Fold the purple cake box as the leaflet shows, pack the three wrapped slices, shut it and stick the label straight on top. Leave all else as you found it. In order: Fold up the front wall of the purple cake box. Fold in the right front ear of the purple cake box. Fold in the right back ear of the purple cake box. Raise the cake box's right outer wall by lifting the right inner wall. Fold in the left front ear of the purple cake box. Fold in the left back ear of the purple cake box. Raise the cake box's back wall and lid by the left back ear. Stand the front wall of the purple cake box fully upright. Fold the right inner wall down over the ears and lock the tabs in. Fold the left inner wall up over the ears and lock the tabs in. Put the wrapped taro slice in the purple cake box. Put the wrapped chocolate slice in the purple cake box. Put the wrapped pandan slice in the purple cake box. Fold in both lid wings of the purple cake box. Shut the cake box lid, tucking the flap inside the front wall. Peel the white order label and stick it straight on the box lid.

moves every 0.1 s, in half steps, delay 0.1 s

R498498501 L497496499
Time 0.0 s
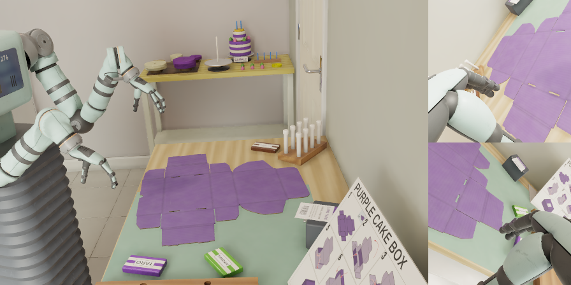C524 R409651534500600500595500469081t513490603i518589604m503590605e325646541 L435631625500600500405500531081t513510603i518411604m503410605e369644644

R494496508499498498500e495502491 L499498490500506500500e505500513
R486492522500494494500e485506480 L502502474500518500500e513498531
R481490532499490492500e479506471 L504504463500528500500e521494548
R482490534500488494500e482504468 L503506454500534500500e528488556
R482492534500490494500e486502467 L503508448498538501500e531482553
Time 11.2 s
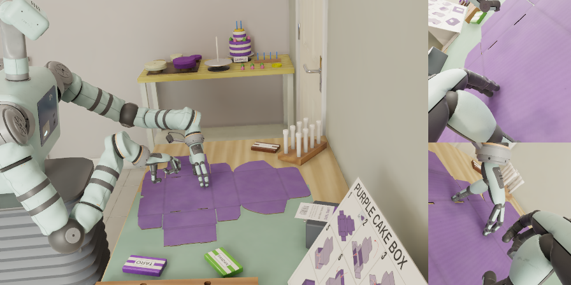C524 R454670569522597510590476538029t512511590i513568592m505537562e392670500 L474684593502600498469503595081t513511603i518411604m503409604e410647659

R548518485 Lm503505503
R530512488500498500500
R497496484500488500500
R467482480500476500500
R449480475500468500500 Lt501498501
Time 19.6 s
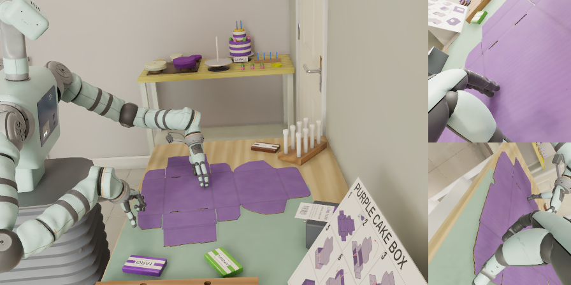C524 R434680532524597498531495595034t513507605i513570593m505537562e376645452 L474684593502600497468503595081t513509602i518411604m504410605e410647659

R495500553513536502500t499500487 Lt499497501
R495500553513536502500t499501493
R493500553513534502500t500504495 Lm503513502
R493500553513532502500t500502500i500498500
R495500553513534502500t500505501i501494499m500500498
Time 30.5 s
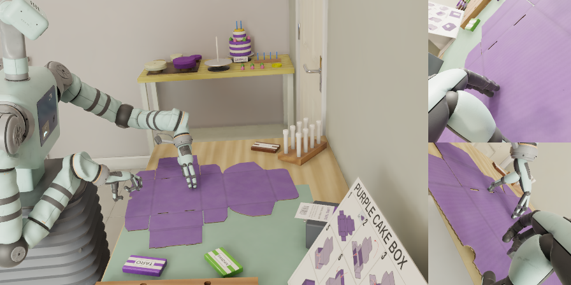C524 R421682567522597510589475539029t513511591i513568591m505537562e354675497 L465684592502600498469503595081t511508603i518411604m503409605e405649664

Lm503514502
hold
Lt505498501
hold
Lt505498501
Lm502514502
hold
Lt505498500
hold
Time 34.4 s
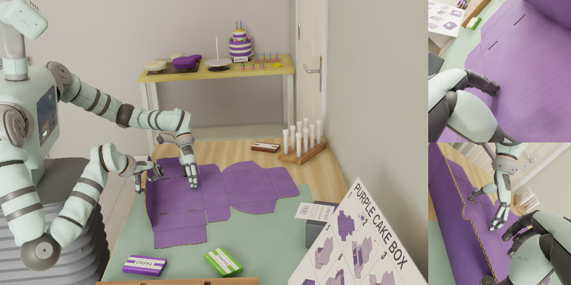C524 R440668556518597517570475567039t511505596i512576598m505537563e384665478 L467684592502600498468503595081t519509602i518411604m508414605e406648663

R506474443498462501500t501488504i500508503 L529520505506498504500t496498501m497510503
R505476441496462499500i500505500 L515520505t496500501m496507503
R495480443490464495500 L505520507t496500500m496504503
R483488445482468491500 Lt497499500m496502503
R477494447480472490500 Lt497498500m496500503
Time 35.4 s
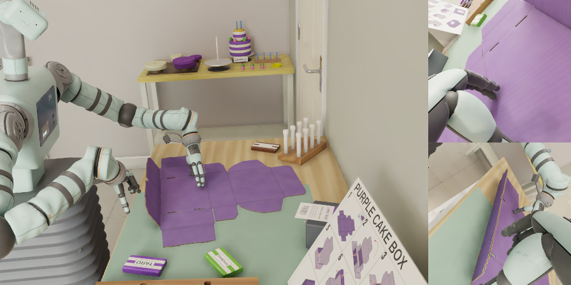C524 R432662524524597501514495599060t513490603i513587604m505537562e379631444 L472684592502600497468504595079t512505604i518411604m505416606e409647660

R501540466485482493500 Lt501501499m494493501
R516560484
R523566498 Lm496495501
R520554502498500501500 Lt502503500
R511534502 Lm499496500
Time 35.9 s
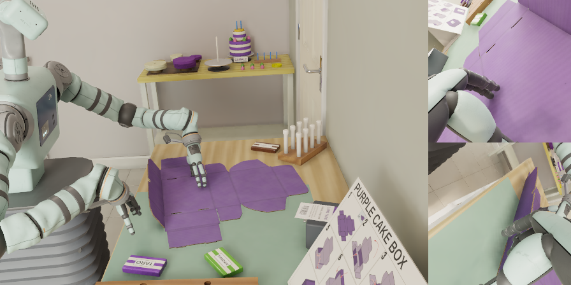C524 R434676518528596496504503600060t513490603i513588604m505537563e374634444 L472684592502600497468504595079t512503603i518411604m501412606e409647660

R505514502
Lt503504500m499496500
R503498501 Lm500496500
hold
Lm500495500
Lm500495500
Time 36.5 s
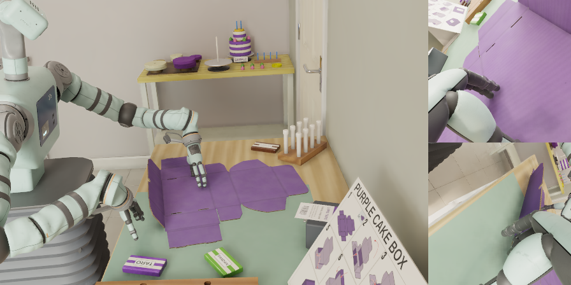C524 R435679518528596495504504600060t513490603i513588604m505537563e374637446 L472684592502600498468503595078t513502604i518411604m502411605e409647660

Lt503505499m501495500
hold
Lt503505499
hold
hold
hold
Lm501495500
hold
hold
hold
hold
Lm501495501
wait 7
R506498498
R530492494500496500500e519504506
R556488489500492500500 L496522501
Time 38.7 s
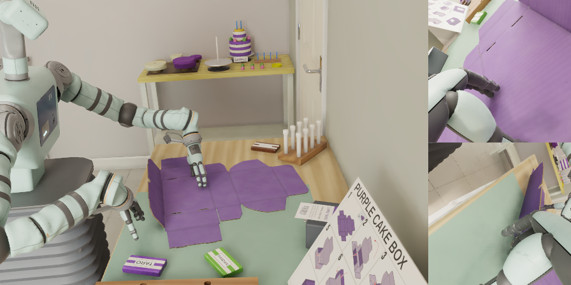C524 R436679518528596495504504600060t513490603i513588604m505537563e374637446 L473684593502600498467503594078t514501604i518411604m503410605e409647660

R571486490499492503500
R575482497499492504500
R574480517499496509500 Lm501494500
R566478538498500513500
R546478560497500516500i499502499
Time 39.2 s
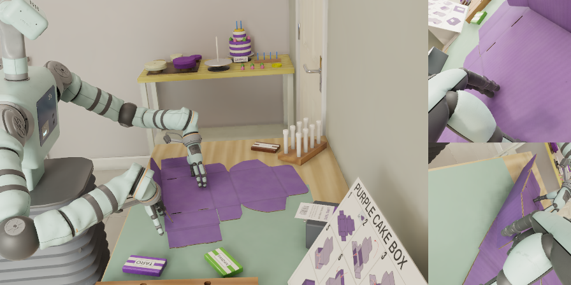C524 R454675518524597497497504600060t513490603i513588604m505537563e391636451 L473684593502600498467503594078t514501604i518411604m503410605e409647660

R525478572496500518500
R503486575496500520500i499504498 Lt502505499
R483494574498500520500e547508543
R465506565498502520500i500506498
R455516552500502517500
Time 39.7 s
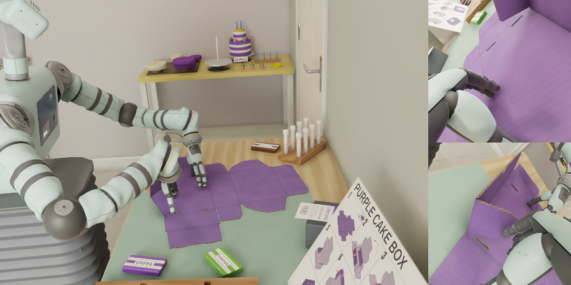C524 R458672536506600493495507600059t513490603i512586605m505537563e410635464 L473684593502600497467503594078t514501604i518411604m504410605e409647660

R454520533500500513500i501506497
R465516516
R504500492501500497500
R538484468500500489500
R547478441502500482500 Lm501495500
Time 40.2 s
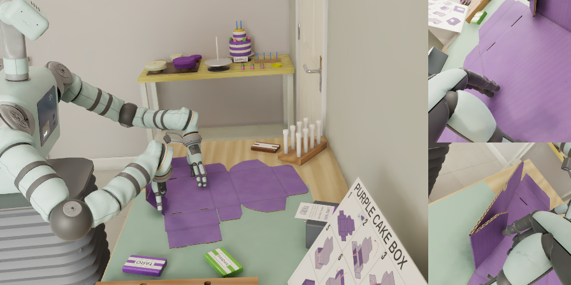C524 R449675544498600493496507600061t513490603i513590604m505537563e411637466 L473684593502600498467503594078t514501603i518411604m503410605e409647660

R541484424503500478500t500507502i500498501
R536494426505502477500t500511498i500492500
R535504441507506478500t500515493i500488495
R543510470507508485500t500513488i500488493e479524501 Lt502505499
R552514497509512488500t500510488i500488487 L498522501506502504500
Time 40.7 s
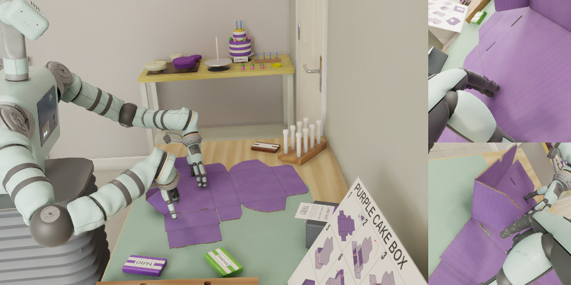C524 R461672526517598497499503600046t513500602i513581604m505537563e403635457 L473684593502600498467503594078t514501603i518411604m503410605e409647660

R554516509509514490500t500503499i500495499 L499522498506510504500
R555514511509512490500t501511499i501487497m500500498 L499522498506518504500
R557514512511512490500t501501497i500499496m499500500 L499522498
R557514512511514490500t501504498i501496498m500500499
R555512513511514490500t501510498i501491498m500500498 Lt498503500m501498501
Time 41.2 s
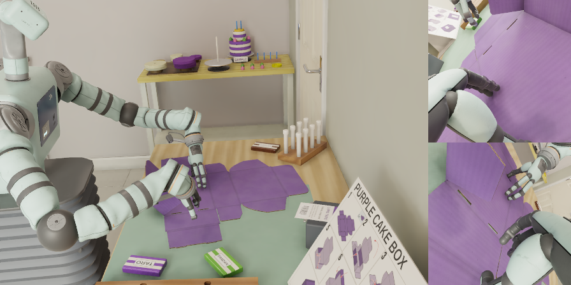C524 R477677527526596504510493599024t513514594i514565595m505537561e405643464 L473684592502600497474503597081t518504603i518411604m503407604e411646659

R556512514511512490500t499498498i499502498m500500501 Lt497502500m501500501
R556514514511512490500m500500501 L497520503505502502500m501502502
R555514513509514490500t499493498i499507498 Lt497502500m501504502
R548512511507512491500 Lt496502500m501505502
R537508510507510491500 Lm501506502
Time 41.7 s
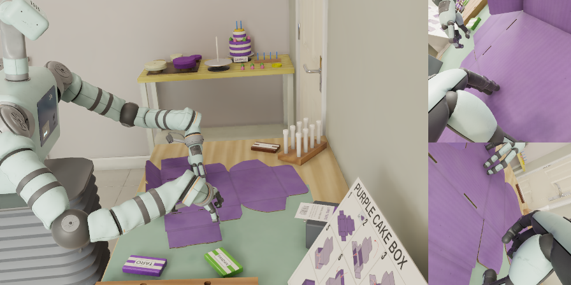C524 R492681531535593510521481596027t513512590i513567591m505537562e409648474 L473684592502600498475503597081t517504603i518411604m503405604e411646659

R520504508 Lt495502499m501507502
Lm501508503
Lt494501500m501509503
R501498502 Lt494501500m502510503
Lm502511503
Lm502512503
